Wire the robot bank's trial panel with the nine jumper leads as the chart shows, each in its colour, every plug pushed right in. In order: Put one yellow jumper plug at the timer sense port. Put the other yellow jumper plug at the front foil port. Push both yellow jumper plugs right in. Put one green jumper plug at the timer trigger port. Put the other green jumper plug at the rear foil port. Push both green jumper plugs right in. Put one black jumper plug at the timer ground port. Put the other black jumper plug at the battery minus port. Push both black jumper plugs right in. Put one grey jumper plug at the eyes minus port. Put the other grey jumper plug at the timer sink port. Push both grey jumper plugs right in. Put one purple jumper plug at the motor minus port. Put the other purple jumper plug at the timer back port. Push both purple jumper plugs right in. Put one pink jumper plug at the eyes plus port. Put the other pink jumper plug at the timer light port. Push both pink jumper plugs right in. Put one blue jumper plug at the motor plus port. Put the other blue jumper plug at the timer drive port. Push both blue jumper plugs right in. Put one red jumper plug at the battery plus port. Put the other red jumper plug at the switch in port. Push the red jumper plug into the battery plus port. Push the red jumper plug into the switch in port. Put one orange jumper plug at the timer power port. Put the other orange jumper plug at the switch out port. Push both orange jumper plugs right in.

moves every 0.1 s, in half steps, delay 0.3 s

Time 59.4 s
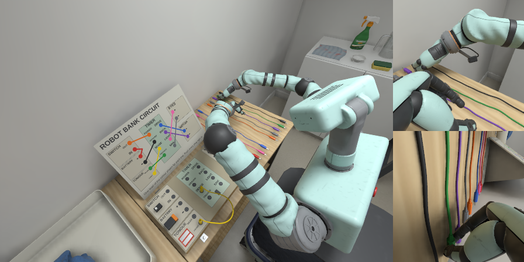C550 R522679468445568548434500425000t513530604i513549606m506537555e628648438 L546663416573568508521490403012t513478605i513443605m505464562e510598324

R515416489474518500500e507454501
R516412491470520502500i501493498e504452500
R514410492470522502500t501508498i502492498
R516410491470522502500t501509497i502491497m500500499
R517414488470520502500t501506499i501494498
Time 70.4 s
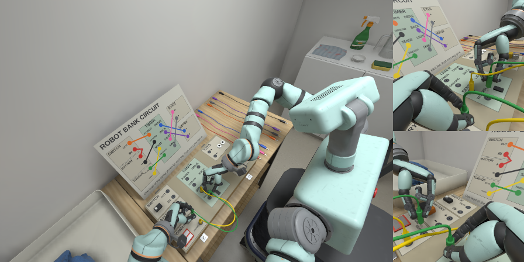C550 R499659312480573435404500530002t512529605i513549605m506538555e568614396 L484659294563576516525500403001t514471604i514452605m505462552e513631214

R506498504 L505496502
hold
hold
hold
R502502499499502498500 L502502499
R502508499498502496500 L502506499
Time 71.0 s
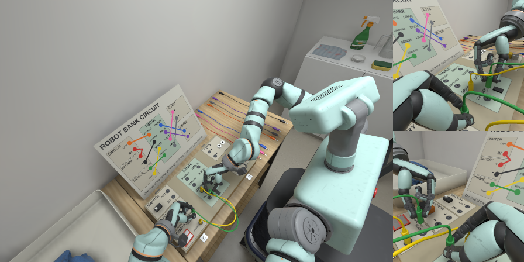C550 R500659312480573435404500530002t512529605i513549605m506538555e569615397 L484659295563576516525500403001t514471605i514452605m505462552e513631214

R503514501498500496500 L502512499498498501500
R503516501498500496500 L504514498499498503500
R503514501 L504512498
R502510499 L502508499
R502506499 L503504501
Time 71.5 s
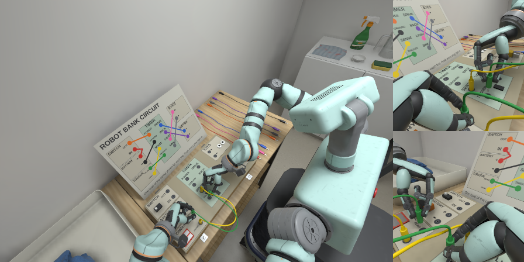C550 R500662312481573435405502530002t512529605i513549605m506538555e568616397 L484661295562576516525500403001t514471605i514452605m505462552e513631214

R503502501 L504502500
R504500500
hold
Rt501507498i501493498 L502498499
Rt501508498i502492498
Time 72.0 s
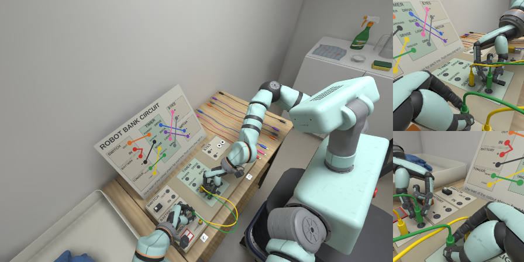C550 R499665313481573434405503530002t513529605i513549605m506538555e567618397 L484664295562577516525500403001t514471605i514452605m505462552e514631213

R502498499501500497500t501511496i502489496 Lt501485494i502514494
R502502499t501516494i502484494m500500499 L503502501500500496500t501480492i503519492m500500501
R502506499t500512496i501488496 L502506499499500494500
R503506501t501510497i502489497m500500498 L502506499500500496500e493488505
R503506501t501512496i502487495 L502506499e495486504
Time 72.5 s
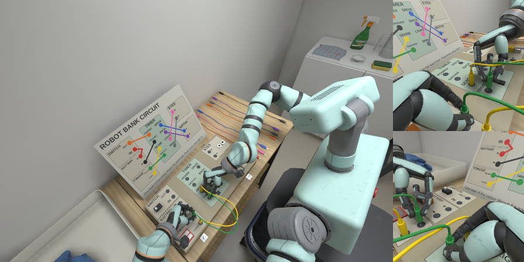C550 R500665312482574435405504530002t513529605i514548605m506538555e567618397 L484664294562577516525500403001t514470605i513452605m505462552e514631213

Rt502514495i503485494 Lt502480492i502520491
Rt501516494i503483493 L503500501
Rt501519493i503482492
R502500499t502521492i503480491
hold
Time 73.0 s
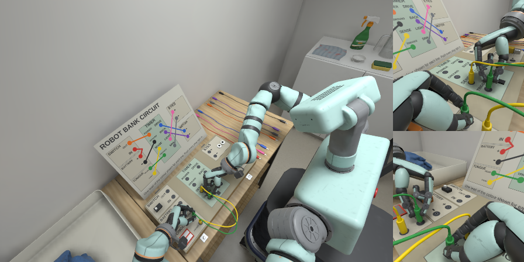C550 R500666313482574435405504530001t513529604i514548606m506538553e567619397 L484666294564575517525500403000t513470604i514452605m505462553e513629214

R502498499t502520492 L504498498
R502496499t502515494i502485493 L504496498t501485494i502515494
Rt501505498i501495498 Lt501495498i501505498
R502496499500500500500t500499500i499500500 Lt500501500i500499500
Rt500499500i498501500 Lt500501500i500499500
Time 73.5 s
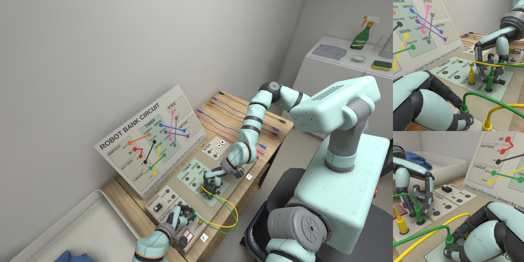C550 R500666312482574435405504530000t512530604i515548606m506538553e567619397 L484666294564575517525500403000t513470604i514452605m505462553e513629214

Rt500498500i499502500 Lt500502500i500499500
Rt500498500i500502500 L503496501t500502500i500498500
Rt501495500i500506500m500500501 Lt500504500i500495500m500500501
Rt500496500i499505500m500499505 Lm500500502
Rt500498500 Lm500501503
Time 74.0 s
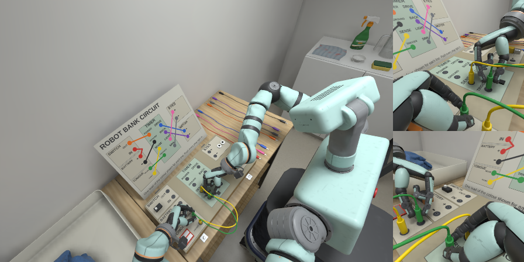C550 R499666312483574435405504530004t512527604i515550606m506538553e567619396 L484666294564575517525500403004t513472604i513450606m505462553e513629214

Ri499501499m499500505 Lm500501507
Rm499500505
Ri499500500 Lm500499503
Li499501500m500500502
Rm500500502
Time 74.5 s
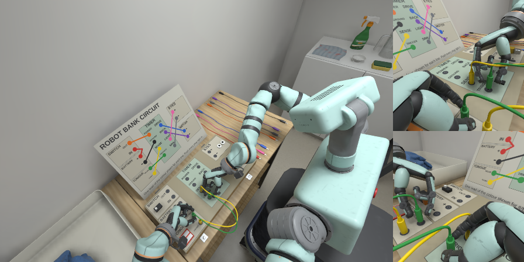C550 R499666312483574435405504530010t513523604i514555605m505537558e567619396 L484666294564575517525500403009t513476604i513445606m505463559e513629214

Rm500500501
Lm500500501
R504496500501500502500
R504494498501500506500 L502496499501500497500
R503494497500500509500 L501496497502500495500
R503496497501500506500
hold
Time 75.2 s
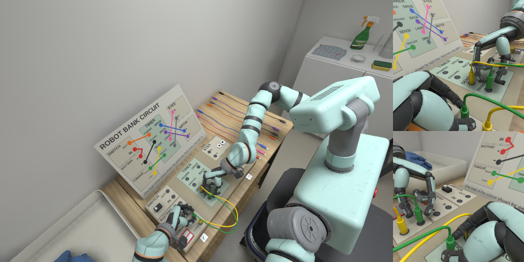C550 R500666312482574435405504530010t513523604i513555606m505536562e567619397 L484666295564575517525500403009t513476604i512445606m505463562e513629214

L503496501
R504496500t500505500i500494500 Lt500495500i501507500
hold
Rt500505500i501493500 Li501507500
Rt500505500i501493500 Lt500496500i501505500
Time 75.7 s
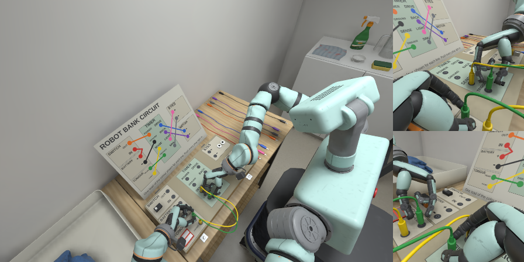C550 R499665312479573435405500530010t513523604i513555606m505536562e567620397 L484666294566573517525500403009t513476604i512445606m505463562e513629214

Rt500501500i500497499 Lt500492497i501510496m500500499
Rt501509497i502489496m500500499 Lt501483493i503519491m500500497
Rt502519493i504481491m500500497 Lt503475489i505525486
Rt503526488i505476487 Lm500500497
R503498501500492500500m500500497 L503496501500508500500m500500497
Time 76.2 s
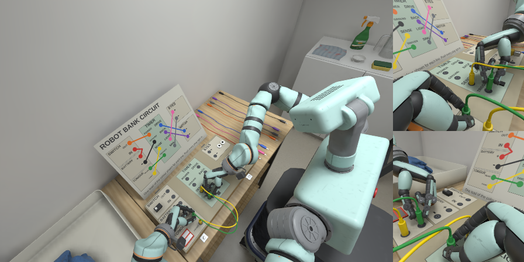C550 R499665312479573435405500530003t513528605i513549607m505536562e567620397 L484665294566573517525500403002t513472605i513452606m505463562e513629214

R501502502500478500500t503526488i505476487m500500497 L503500503500522500500t504476489
R501504502500482500500 L502502504500534500500i504523488m500500497e457462541
R503506501500508500500m500500497 L500504504500538500500
R504506498500530500500 L502506504500524500500
R505506496500538500500e487500475 L501506497500494500500m500500498
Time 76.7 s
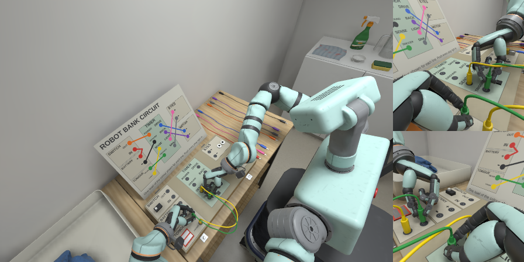C550 R500666312484573434403500523000t513530604i513547605m505537558e567620398 L484666294568573512518500402000t512471604i514453605m505463557e510627217

R507506495500538500500t502524489m500500498 L501506493500470500500
R507506495502538499500 L503504492501462502500
R505506496502524499500e487518480 L504504494499462503500t502477490m500499498
R499506498500494500500m500501498 L502504495498460501500
R498506501500472500500
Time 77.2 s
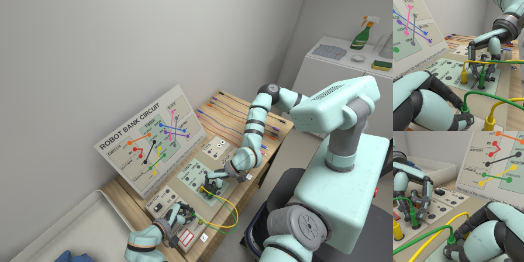C550 R500666312467573440412500547000t514530604i514547605m505537555e565619392 L484666295568572511515501401000t514470604i514453605m506463554e510625217

R498506501502462499500 L503504501500506500500
R496506502502460499500 L501504502500528500500
R496506502500460500500 L501504502500538500500
R500506500 L502504504498540501500
R504506498500508500500 L502504504498538501500
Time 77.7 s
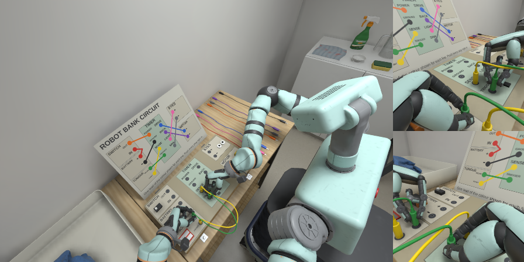C550 R500667312477573436406500534000t514530604i514547605m505538553e566624398 L484667295566573520528501404001t515471604i514453605m506462552e512625215

R505502498500528500500 L503504501500524500500
R507500495500536500500 L503504497500494500500
R507502495500540500500 L504504494498470501500
R507502495500540500500 L505502491498462501500
R505502498502524499500 L504502494500460500500e541522465
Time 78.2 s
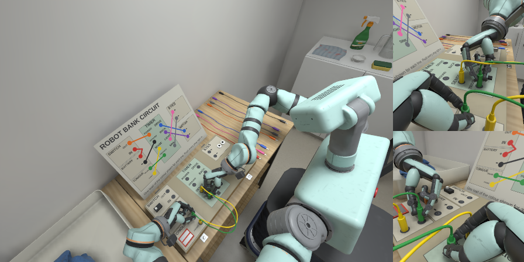C550 R499667312477573436406500534000t514530604i514547605m505538553e566625397 L483667295569572501501501400001t515471604i514453605m506462552e505622222

R502502499502494499500e502500504 L502502495500460500500
R500502500500472500500e510506524 L503502497500476500500
R499502503500462500500 L503502501500506500500
R499502503500468500500 L503502501498522501500
R500502500500484500500
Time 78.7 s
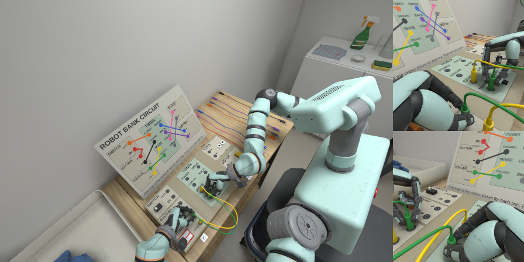C550 R500667312468573440412500547000t514530604i514548605m505538553e565625395 L484667294565572524534500406001t514471604i514453605m506462552e515626213

L502500499501504502500t500477490i504524488
hold
hold
Rt500514495i502485494 Lt500487495i502514494
Rt500501500i500499500 Lt500499500i500502500
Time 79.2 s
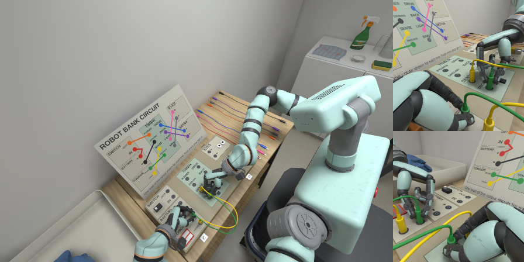C550 R499667312479573435405500531000t514530604i514548605m505538553e566625398 L484667295566573518526501403001t515471604i514453605m506462552e512625215

Rt500499500i500501500 Lt500501500i499499500
Rt500499500i500501500 Lt500501500i499499500
Rt500498500i500501500 Lt500502499i500499499
Rt500498500i500502500 L504498498t500502500i500498500
Rt500494499i500507499m500500502 Lt499506500i499493499m500500502
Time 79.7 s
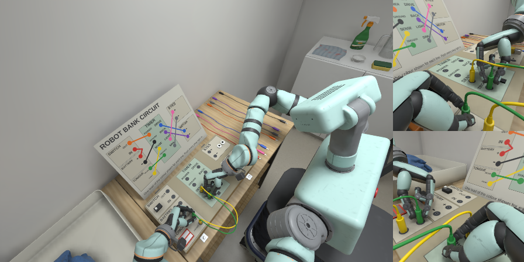C550 R499668312479573435405500531003t514528605i513550606m505538553e566626398 L484668294566573518525501403003t515472604i514451606m506462552e512625215

Rt499495500m500499506 Lt499504500i499493499m500501506
Rt499497500i499504500m500499504 Lt498503501i499495500m500501504
Rm500498504 Li500499500m500501506
Rm500499503 L503496501t499500500m500499503
R503496501m500499503 Li500501500m500499503
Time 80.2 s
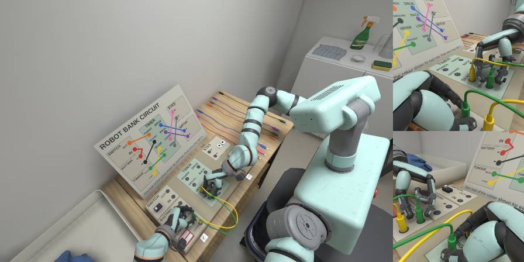C550 R499668312479573435405500531011t514522604i513555605m505537556e566626398 L484668294566573518525501403011t514477604i513444605m506463556e512625215

R503492503m500500502 L500492500m500500502
R504486505m500500502 L497486499e493504505
R507476512 L492476497
R510464522m500501501 L485464496m500500501
R512452532505496502500m500501501 L480452498500502500500
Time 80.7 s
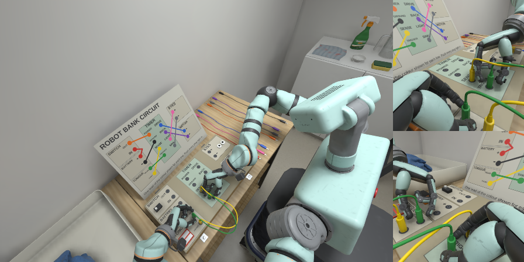C550 R499667312479573435405500531011t513522604i512556605m505535560e566625398 L483668294566573518525501403012t513478604i513444605m506463560e512625215

R514442542511492504500 L478444505499504498500
R512434553517490504500m500501501 L480440513499508498500
R514432562524488505500 L484440522498510501500
R517436569527484508500e550444530 L492444532498510501500
R519444574528482510500 L502452540499510498500e466482537
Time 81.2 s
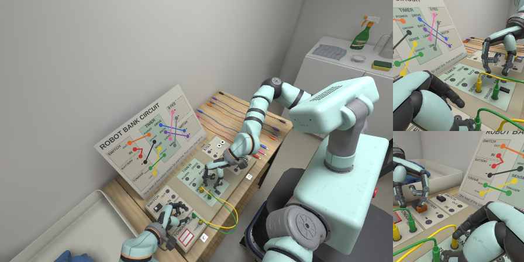C550 R501657319479575438404497528012t513522604i512556605m505536562e572617404 L478657294567573517524500403012t513478604i513444605m506463562e510624217

R522458580527482508500 L517462549499508498500
R527478586525482507500 L530478559499506498500
R531486591526482508500 L540486567500504500500
R534494592523484507500 L548494571500504500500
R536498591523484507500 L551496572499504498500
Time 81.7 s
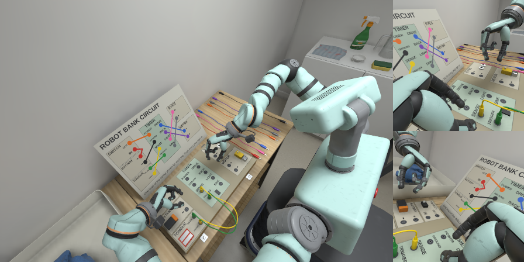C550 R506642342482588457402484510012t513522604i512556605m505537562e589605416 L477644305569572509514498401012t513478604i513444605m506463562e501618227

R536500593523484507500 L551498572
R535500594523482507500 L551498572500502500500
R535500594523482507500 L551498572499502498500e479476546
R535500594523484507500 L552498573499502498500
R536500593523484507500e560522522 L554496573500502500500
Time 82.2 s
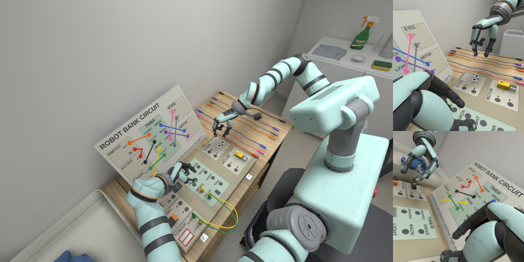C550 R515641368479594473403476490012t513522604i512556605m505537562e607610429 L490643325569572505510497401012t513478604i513444605m506463562e495614236

R536500593523482507500e558522518 L553496571500502500500
R534500592522482506500 L551498572501502497500
R534498592523484507500 L551500572501502497500
R534498592521484508500 L549498572500502500500
R534500592521484508500 L551496572500502500500
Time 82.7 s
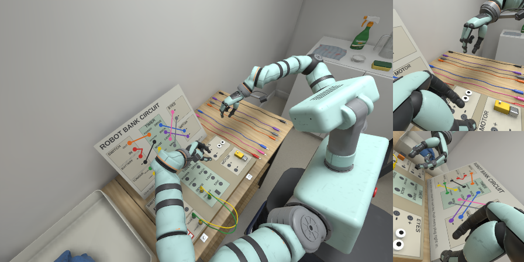C550 R524642395475596490409473469012t513522604i512556605m505537562e625617435 L504643345570571502507495400012t513478604i513444605m506463562e490607251

R535500594523484507500 L551498572499502498500
R536500591523484507500 L551498572
R536500591523482507500 L551498572502502499500e506476585
R533502590523484507500 L550498570501502497500e519464588
R528504588524484509500 L548500571e528462590
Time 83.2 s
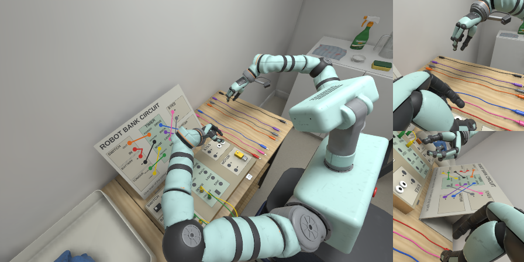C550 R533643422468595505417475450012t513522604i512556605m505537562e637623437 L517643365571570499504494400012t513478604i513444605m506463562e488603271

R521512583526486508500 L547504573500498500500e533470590
R507524576527490508500 L546510576500494500500e536478591
R493534569527492508500 L545518578499490498500e539486590
R482544558528494510500 L546522580499488498500e539498590
R475552552529496511500 L547526582500486500500e543504588
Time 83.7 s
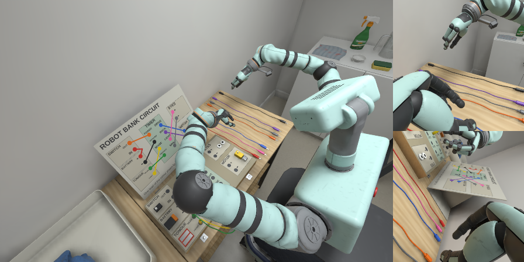C550 R540645447458589520428481433012t513522604i512556605m505537562e641628437 L531644385572569497503493400012t513478604i513444605m506463562e496593294

R471552554531496511500 L545526583500484500500e550504585
R471554550529498511500 L543530577502484499500e549514581
R473556542526498510500 L538534566502486499500
R478552534520498506500 L529538551500488500500
R481544521513500505500 L518540531502492499500e518530540
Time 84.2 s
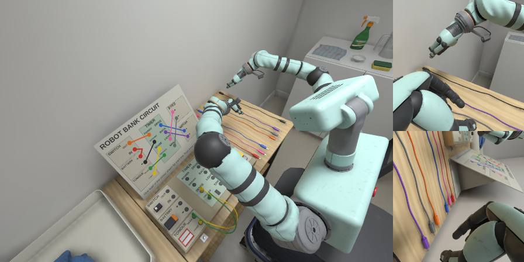C550 R534659465449577539433493426012t513522604i512556605m505537562e636638438 L543651409573568503513490401012t513478604i513444605m506463562e509593318

R485532511508500503500e480520500 L510534513502494499500
R493520503 L503524503
R497508499 L501512497
hold
L498498496
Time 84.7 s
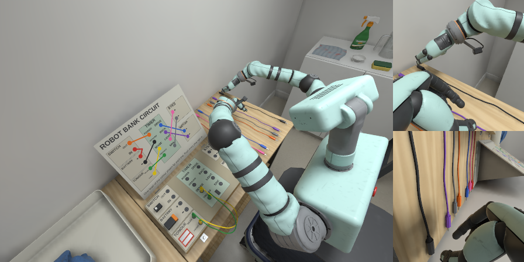C550 R528671473445568548435500424012t513522604i512556605m505537562e632644439 L549662419573568508521490403012t513478604i513444605m506463562e513598327

hold
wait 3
R498494495 L498496495
R497494493
hold
hold
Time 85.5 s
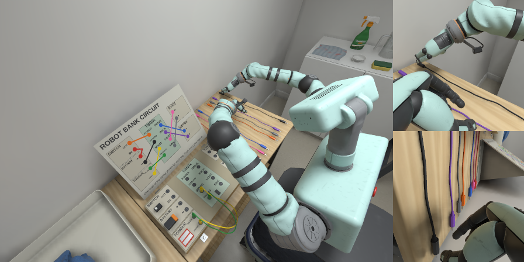C550 R528673473445568548434500424012t513522604i512556605m505537562e631645439 L549663419573568509521490403012t513478604i513444605m506463562e513599326

R498502501
R495508502500498500500
R492514506
R490518507502496499500
R493516503
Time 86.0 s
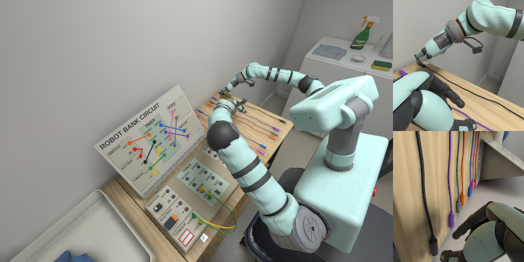C550 R528673473445568548435500424012t513522604i512556605m505537562e631645439 L549663419573568509521490403012t513478604i513444605m506463562e512599326

R497514499
R501508497
R501504497
hold
hold
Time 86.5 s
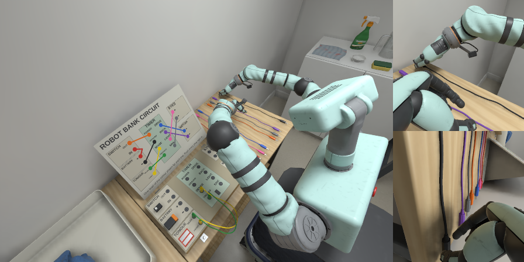C550 R525678475444568547436500423012t513522604i512556605m505537562e627649438 L549663419573568509521490403012t513478604i513444605m506463562e512599326

Rt500502500i500496500
Rt500505500i501494500
Ri501494500
Rt500504500i501493500
Rt500504500i501493499
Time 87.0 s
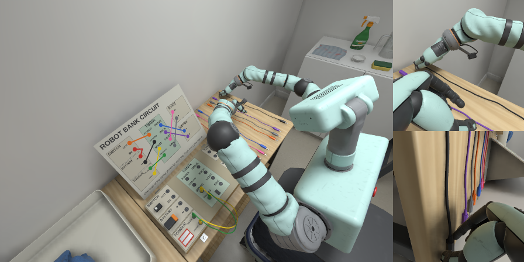C550 R525679475444568547436500423009t513524604i513554606m505537562e627649438 L549663419573568509521490403012t513478604i513444605m506463562e512599326

Rt500504500i501492499
Rt500500499i501494499
Rt500504498i501492497m500500499
Rt501510497i502489496m500500497
Rt501513496i502487495
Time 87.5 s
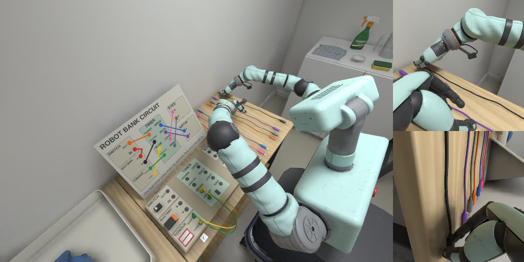C550 R525679475444568547436500423003t512527605i513549606m505537562e627649438 L549663419573568509521490403012t513478604i513444605m506463562e512599326

Rt502513496m500500497
Rm500500497
hold
Rm500500497
hold
hold
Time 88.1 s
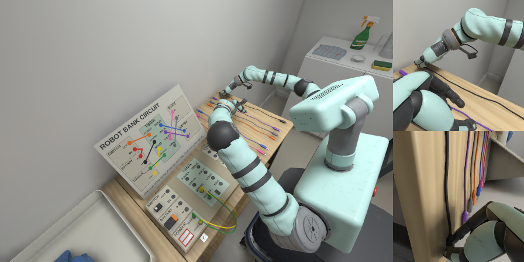C550 R525679475444568547436500423001t512528604i513547606m505537557e627649438 L549663419573568509521490403012t513478604i513444605m506463562e512599326

R503492497m500500498
R502484495498502501500
R505464491495504502500t502510497i502490496m500500498
R508446488489508500500t501506499i501493498m500501498
R507430486483514501500t501505499i501495498m500501500
R508418483477518501500m500500501
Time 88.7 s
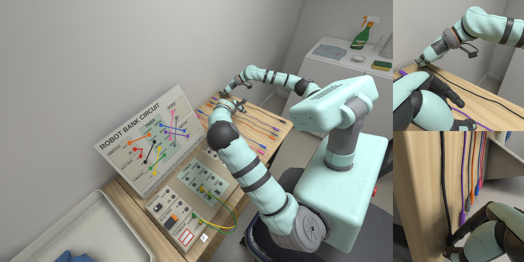C550 R526676475444569546435498424002t513528604i513547606m506537554e628648438 L549663419573568509521490403012t513478604i513444605m506463562e512599326

R508416483472520501500e504454500
R508414483470520502500t501507498i501494498m500499501e502452499
R511414484470520502500t501508498i501493498
R510416483472520501500t501507498i501494498
R510418483473520503500t501506498
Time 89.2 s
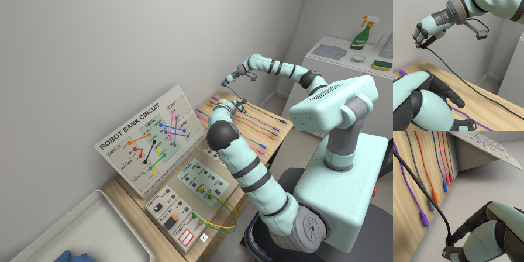C550 R528658471450577540424484436003t513527604i514548605m506537554e631638439 L549663419573568509521490403012t513478604i513444605m506463562e512599326

R511420484473522503500t500505498
R511422484470522502500m500500501
R512422484470520502500
R512422482472520501500
R512424482472520501500e497462493
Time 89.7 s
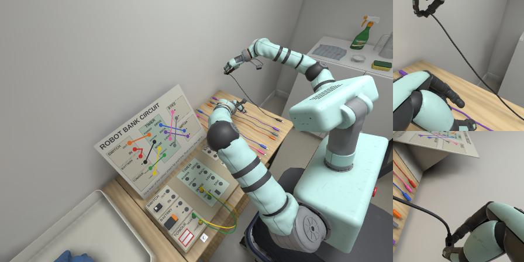C550 R531634467456586525414466462002t513527604i514547605m506537555e633625437 L549663419573568509521490403012t513478604i513444605m506463562e512599326

R514428481471522504500
R517430479471522504500
R524436474472520501500t501507498
R528440470472520501500t501507499i500495499
R532444469472522501500i501494498m500500499
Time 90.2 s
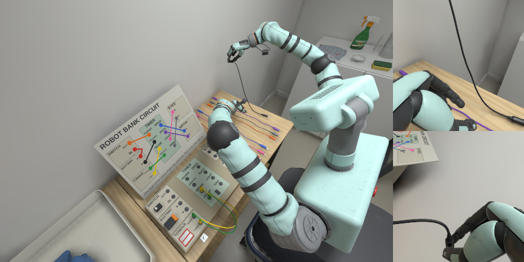C550 R535616463457590511410458488002t513527604i514547605m506537556e635617435 L549663419573568509521490403012t513478604i513444605m506463562e512599326

R533448466472522501500t501508498i501492498
R535456465473518503500t502510497i502490497m500501498
R537462464475516502500t502511496i502490496
R540472463478516501500t502512496i502488495
R543478459480514500500m500500499
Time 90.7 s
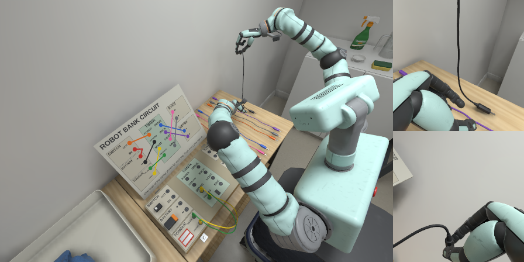C550 R544601454456590494412458520002t513528604i513547606m506537554e643610432 L549663419573568509521490403012t513478604i513444605m506463562e512599326

R543482459483512501500
R540484463485510500500
R529488472487508499500t501512496
R517490479491506500500
R508494488t501510497i502490497
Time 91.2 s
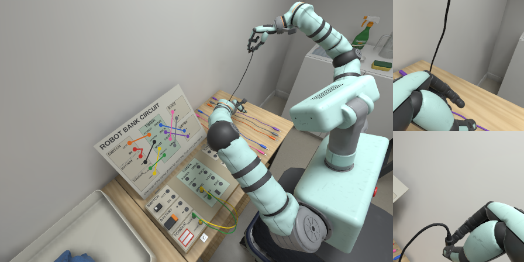C550 R555595444453587484416462539002t513528604i513547605m506538553e654608429 L549663419573568509521490403012t513478604i513444605m506463562e512599326

Rt501506498i501494498
R501496497t501505498i501495498m500500501
hold
Rm500500502
hold
